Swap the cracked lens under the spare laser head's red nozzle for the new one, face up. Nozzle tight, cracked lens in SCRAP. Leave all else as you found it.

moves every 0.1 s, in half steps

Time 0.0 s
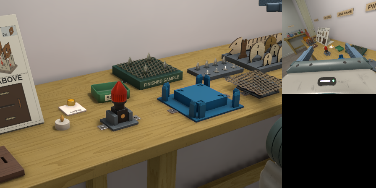C523 R576564546401507507508511599110e612522465

hold
hold
R496504500497500499500
R489508501495498496500
R482514501492496493500
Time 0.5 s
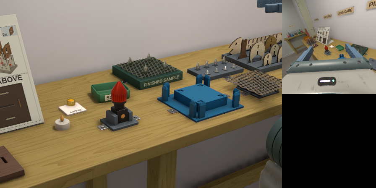C523 R575565546401509506507513599110e612522465

R474518503490496490500
R468524504487496489500
R462530502483494486500e479496516
R457536501480492484500e474496519
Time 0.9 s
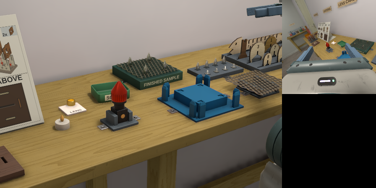C523 R569570546402518501505522597110e610522468

R452540499480492479500e470494516
R448542496478494476500e469494515
R447546495478494473500e466494514
R443550492477494469500e465494515
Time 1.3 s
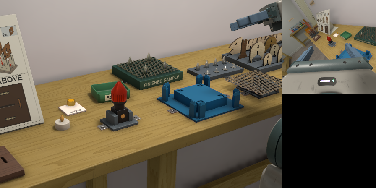C523 R558579545406534492505536593110e604521471

R441552491477494467500e462494514
R441552489479494466500e458494511
R442552486481496465500e456494511
R444550485483496461500e455492504
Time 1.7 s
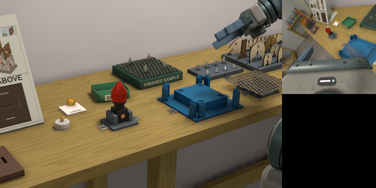C523 R547590543417553483512547587110e596520474

R446548484487498459500e453492501
R447548483490500460500e453494498
R451544481492500461500e453494494
R452540483497502461500e456494490
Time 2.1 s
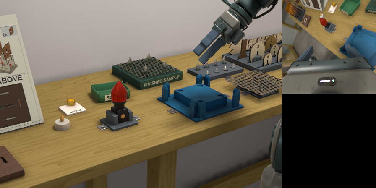C523 R536599539435573478525548584110e586518474

R454534486501502461500e457492487
R454528486505504463500e459492484
R458524489509504466500e462494480
R456518490512506468500e464494476
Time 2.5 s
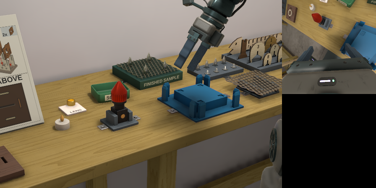C523 R528605537455588483538536585110e578517471

R457512492514506472500e469494476
R455506493517506477500e472494474
R455502493519504481500e478496473
R455498493521504484500e480496472
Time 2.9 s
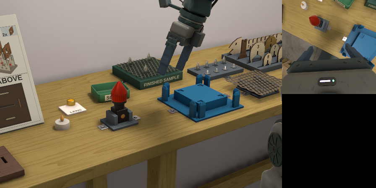C523 R518606535469595496545519587110e573516466

R453492494520504487500e485496472
R453488494520504491500e487496473
R452486492520504496500
R454484491521504497500
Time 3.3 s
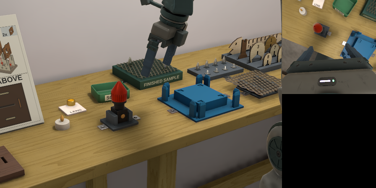C523 R509604534474596510549504587110e570515461

R456482490520502498500
R458482489516500500500
R460482490515500503500
R465482490514502504500
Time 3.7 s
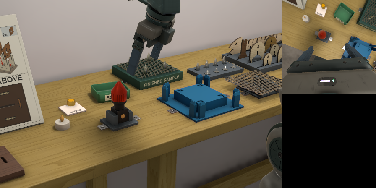C523 R501600532474594522549494587110e570515457

R466484489512500505500
R470486491509500504500
R475488491509500504500
R480490493506500503500
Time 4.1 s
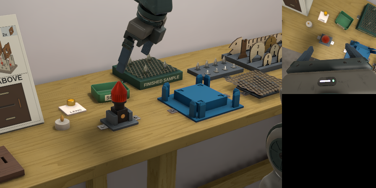C523 R495597530471591528550489586110e570514455

R487492493504500503500
R492494498504500503500
hold
R499500498
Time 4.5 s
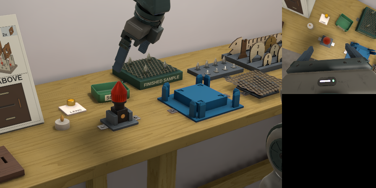C523 R493596529470591530550488586110e571514453

hold
hold
R498502501499500498493
R493514504492500493500
R484528509486502487489
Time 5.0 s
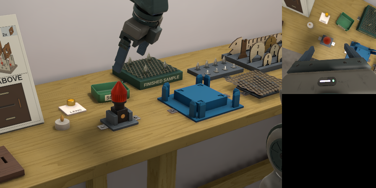C523 R493598529473592527550490586092e569514455

R476546515478504480500
R472556515473504476488
R475564513471504472500
R481568511472504474489
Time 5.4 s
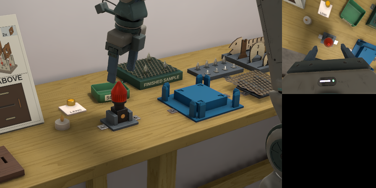C523 R488609532490599510551496586069e558519471

R489568506476504477500
R496566502481504483495
R499554498491502491500
R501540497
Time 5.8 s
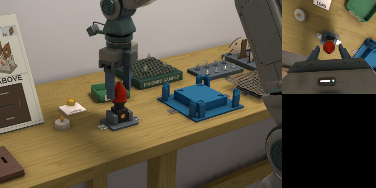C523 R486621532500600500553500585064e549526482

R502520499500500500500
hold
hold
hold
R500500500500500500460
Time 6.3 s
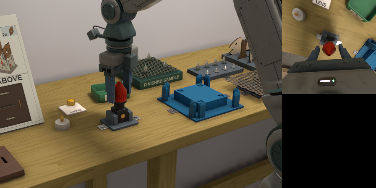C523 R487623532500600500553500585064e548526483

R498500501500500500460
R498500501500500500460
R498500501500500500490
R498500501500500500490
R498500501500500500490
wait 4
R498500501500466500500
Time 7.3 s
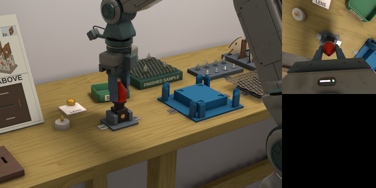C523 R487623532500600500553500585040e548527483

R498500501500432500500
R500500500501402502500
R500500500501386502500
R500500500500378500500
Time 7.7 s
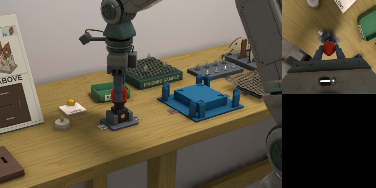C523 R487623532501600500496500600040e550527485

R500500500500378500500
R500500500501380502500
R500500500501380502500
R500500500501380502500e521506525
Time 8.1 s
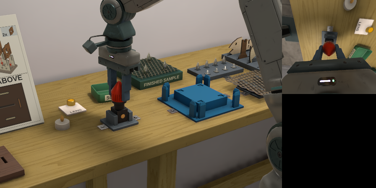C523 R487623533501600500423501564040e553528488

R500500500501378502500
R500500500501378502500
R500500500501378502500
R500500500498380501500
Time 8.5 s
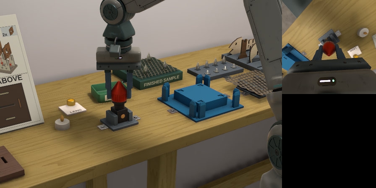C523 R487623533501600501401501486040e557529493

R500500500498380501500e525514530
R500500500499380503500
R502500499498380501500
R502500499498380501500e525518534
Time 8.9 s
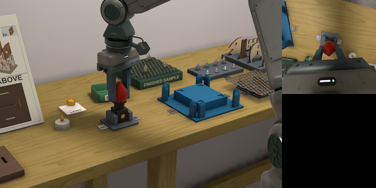C523 R486623533500600501444501417040e561532498

R502500499498378501500
R502500499498378501500
R502500499498380501500e526526538
R502500499498380501500
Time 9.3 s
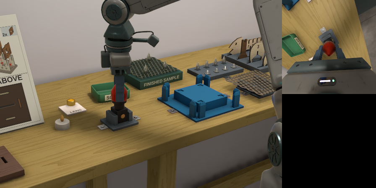C523 R486623533500600501524501403040e566536505

R502500499498380501500
R502500499500378500500e523534542
R502500499500378500500
R503500501498380501500
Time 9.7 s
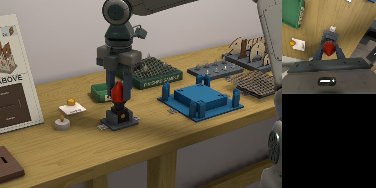C523 R486623532500600500588500453040e570542513

R503500501500380500500
R503500501500380500500e517544539
R503500501500380500500
R500500500498380501500
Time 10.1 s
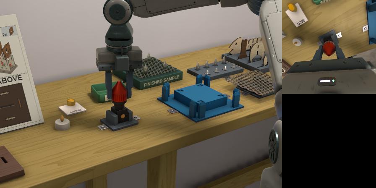C523 R486623532500600500594500534040e573550521

R500500500500382500500
R500500500500396500500e508540527
R500500500498416501500
R500500500498446501500
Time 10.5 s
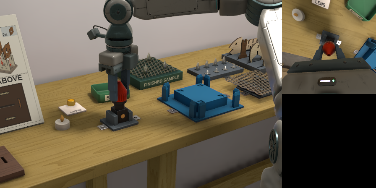C523 R487623533500600500549500587040e574558526

R500500500498472501511
hold
hold
R502500499500500500500
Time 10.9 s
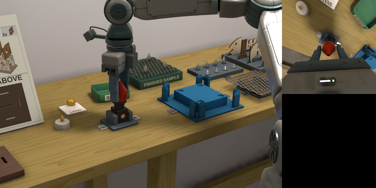C523 R487623533500600499537500593051e575559527

R500500500500506500500
R500500500500532500500
R499500498500564500500
R499498498500594500500e497468479
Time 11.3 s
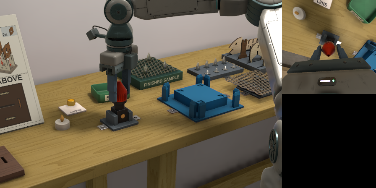C523 R487623533500600499556500583051e574557525

R500498500500610500500
R501500502500618500500
R500500500499620498500e488458466
R500498500499622498500
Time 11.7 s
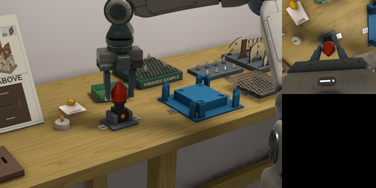C523 R487623532500600500598500519051e573549519

R500500500500622500500e485462465
R500498500502620499500
R500500500500620500500
R498498501500620500500
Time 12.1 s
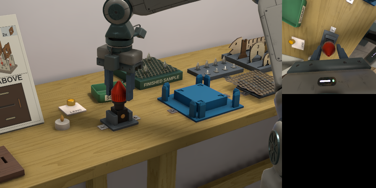C523 R487623533500600500580500440051e569541511

R500500500499620498500e481470465
R500498500499620498500
R500500500500622500500
R500500500500622500500e478476464
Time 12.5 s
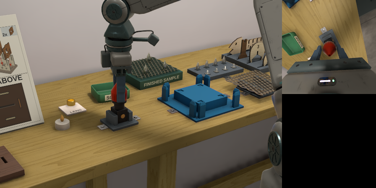C523 R487623533500600500508500400051e565535504

R501500497500620500500
R501500502500620500500
R500498500500620500500
R500498500500620500500e479488475
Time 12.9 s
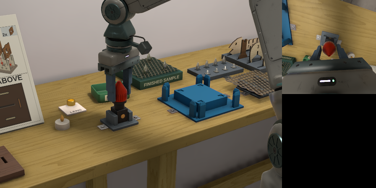C523 R487623533500600501432501427051e560531497

R500500500498620501500
R500500500498620501500
R500500500499620498500
R500500500499622498500
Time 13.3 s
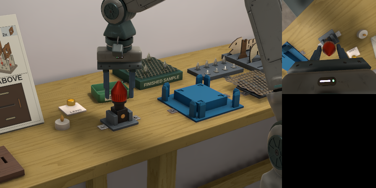C523 R487623533500600500400500502051e556529492

R500500500500622500500e482494480
R502500499500620500500
R500500500500620500500
R500500500500620500500
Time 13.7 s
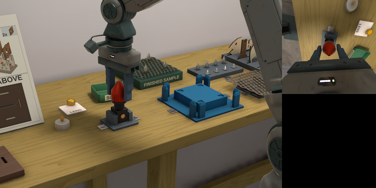C523 R487623533500600500434500575051e552527487

R500500500500620500500
R500500500500620500500e487496484
R500500500500618500500
R500500500500604500500
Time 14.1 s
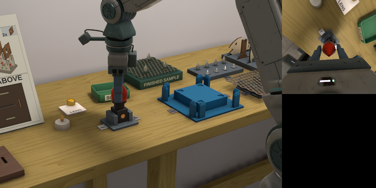C523 R487623533500600500511500599051e549527484

R499500498500582500500
R500500500500552500500
R500500500500528500460
R500500500500512500460
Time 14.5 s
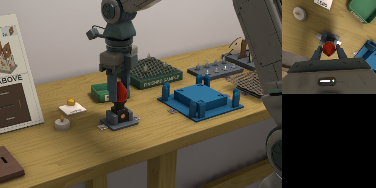C523 R487623533500600500551500586040e548526482

R500500500500504500460
hold
hold
R500500500500468500500
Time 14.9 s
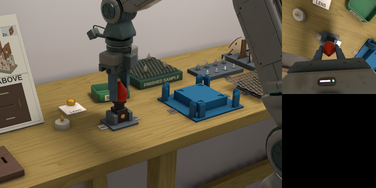C523 R487623533500600500552500586040e548526482

R500500500500432500500
R500500500500402500500
R500500500500388500500
R500500500500380500500
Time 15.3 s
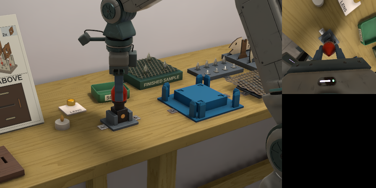C523 R487623532500600500486500599040e549527484

R500500500500380500500
R500500500500380500500
R500500500500380500500
R501500502501378502500e521506523
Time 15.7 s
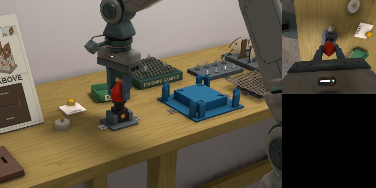C523 R487623532501600500417501556040e552527487

R501500502501378502500
R501500502501380502500
R500500500501380502500
R500500500501380502500e523508526
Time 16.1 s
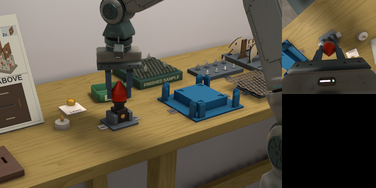C523 R487623532501600500403501476040e556529492

R500498500501378502500
R500498500499378503500
R500498500499380503500
R500498500499380503500
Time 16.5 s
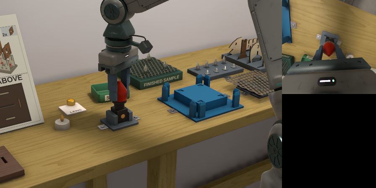C523 R487623533501600501453501412040e560531497

R500498500499380503500e528518535
R500498500499378503500
R500498500499380503500
R500498500498380501500
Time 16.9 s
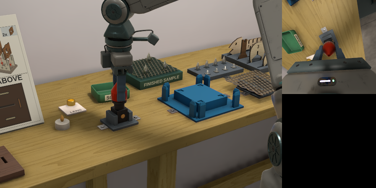C523 R487623533500600501534501406040e565535504

R500498500498380501500e525530541
R500498500498378501500
R500498500498378501500
R502498499498380501500e522538540
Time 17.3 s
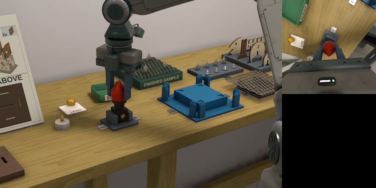C523 R486623533500600500593500463040e569540511

R502498499498380501500
R502498499498380501500
R502498499498378501500
R502498499498378501500e515546540
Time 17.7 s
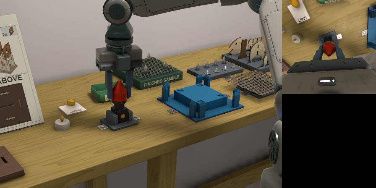C523 R486623533500600500590500544040e572548519

R502498499498382501500
R502498499498398501500
R502498499498418501500
R502498499498446501500
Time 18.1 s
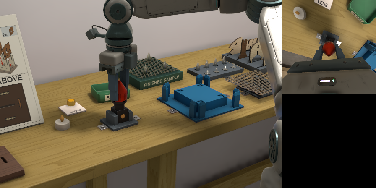C523 R486623533500600500544500590040e574555524

R502498499498472501511
Re503510505
R502500499498498501500
hold
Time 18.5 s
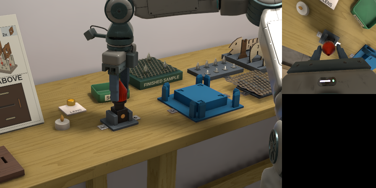C523 R487622533500600500537500593051e575557526

R500502500500506500500
R499500498500532500500
R499500498499564498500
R499498498499594498500e492466477
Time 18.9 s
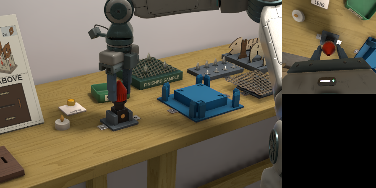C523 R487622532500600499562500578051e574555524

R500500500500610500500
R501500502500618500500
R500498500500620500500e488460466
R498498501499622498500
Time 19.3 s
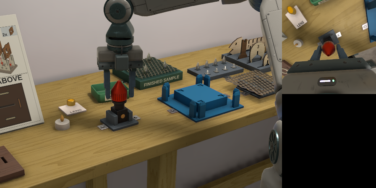C523 R487622533499600500600501508051e572547518

R500500500499622498500
R500500500500620500500
R500498500502620499500e482466462
R500498500499620498500
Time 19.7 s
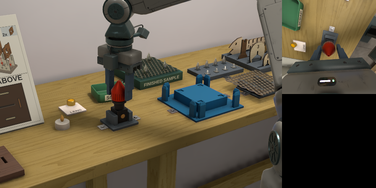C523 R487622533500600500573500431051e569539510

R500500500499620498500
R500500500500620500500
R499500498500622500500
R500498500500622500500e480480468
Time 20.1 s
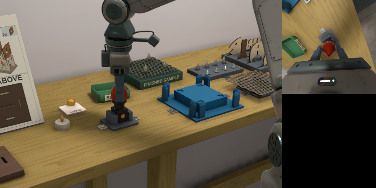C523 R487623532500600500498500400051e564534502

R500500500500620500500
R501500502500620500500
R500500500499620498500
R500498500499620498500
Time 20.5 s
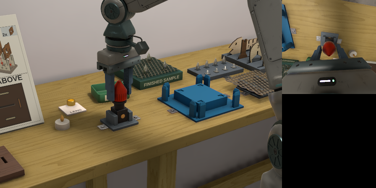C523 R487623533500600500424500435051e559530496

R500500500500620500500e482488476
R500500500500620500500
R500500500500622500500
R500500500500622500500
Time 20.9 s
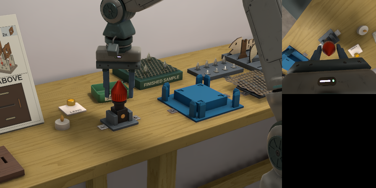C523 R486623533501600500401500513051e555528491

R502500499500620500500
R500500500500620500500e486496483
R500500500500620500500
R500500500500620500500
